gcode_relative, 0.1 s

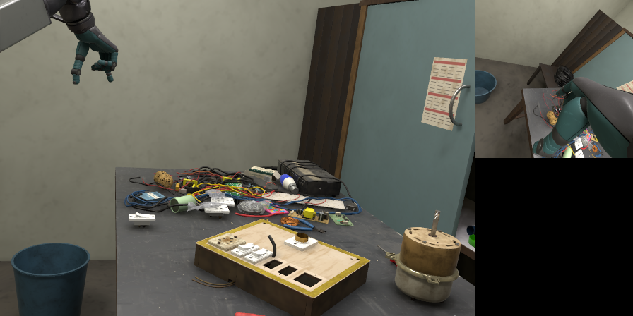R 736 98 1044, 0 0 -100, 100 0 0, 65, tips 15 -10 122, 16 103 119, 6 37 87, -9 31 80, -19 32 72. Camera -120 -817 1158, 85 48 -23, 51 -86 10

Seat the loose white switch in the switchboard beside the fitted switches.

G91 G1 X-4.4 Y-9.8 Z-5.0 A0.0 B0.0 C-2.0 S54.2
M100 (thumb) 0.0 9.0 2.0
M100 (index) -0.1 -8.0 3.0
M100 (middle) -0.1 -0.9 -1.5
M100 (ring) 0.5 -1.2 -1.1
M100 (little) 0.3 0.5 -1.5
